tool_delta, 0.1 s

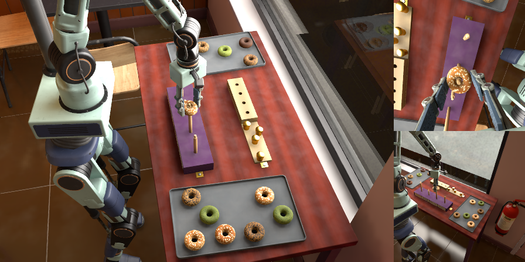R -36 946 905, -1 100 0, -78 -1 -63, 51. Base. Camera 1113, -1 76 64, 100 1 0

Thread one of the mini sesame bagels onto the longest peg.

R500500536500500500499 B500500500
